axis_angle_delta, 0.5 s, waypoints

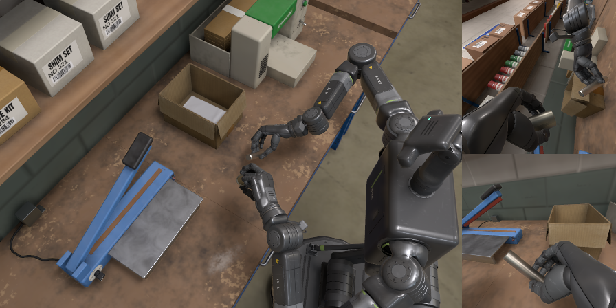R 436 -172 126, 35 60 -72, 90 -42 8, 14, tips 16 29 124, 23 59 125, 3 57 125, -12 56 122, -28 55 109. L 453 17 266, 74 -40 -54, 1 81 -59, 25, tips 16 -25 124, 24 -66 126, 6 -66 125, -10 -43 56, -22 -41 51. Camera 399 576 1294, 9 -52 -85, -98 -20 2

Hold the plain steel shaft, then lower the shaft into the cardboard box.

right position: 1.6 6.1 2.4; rotation: 0.71 -0.53 0.46 14.5; gripper: 0.0; thumb: 0.1 3.5 -1.5; index: -0.3 -2.1 -0.9; middle: 0.1 -1.0 -0.5; ring: 0.1 -0.6 -0.3; little: 0.0 0.0 0.0
left position: 1.5 -0.2 2.6; rotation: -0.02 -0.99 -0.15 11.8; gripper: 1.1; thumb: 0.1 -2.5 -0.8; index: -0.2 1.4 -0.5; middle: 0.1 1.0 -0.4; ring: 0.0 0.0 0.0; little: 0.1 0.1 0.1
